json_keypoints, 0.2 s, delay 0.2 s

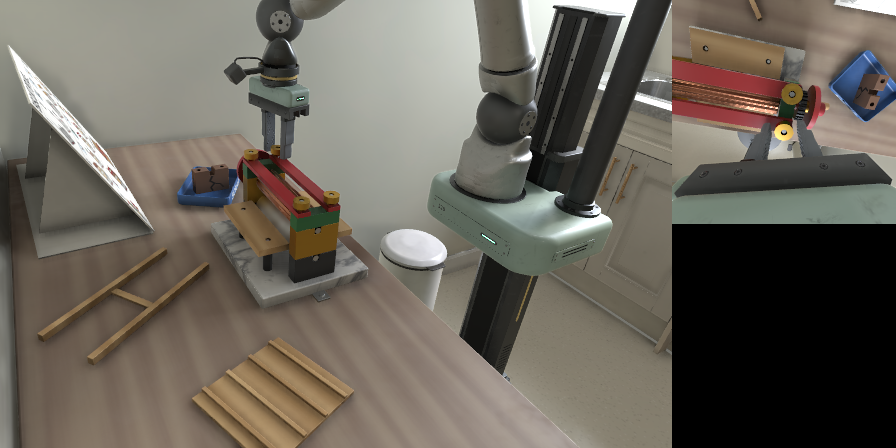R 489 -128 168, 0 0 -100, 27 -96 0, 36. Base. Camera 851 637 506, -48 -72 -50, -86 51 8
{"arm": {"points": [488.8, -128.1, 287.7, 481.0, -101.1, 167.7, 496.1, -155.0, 167.6]}, "base": [0.0, 0.0, 0.000]}

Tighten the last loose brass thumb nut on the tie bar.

{"arm": {"points": [488.2, -128.5, 287.6, 466.3, -110.9, 167.6, 509.7, -146.3, 167.5]}, "base": [0.0, 0.2, 0.000]}
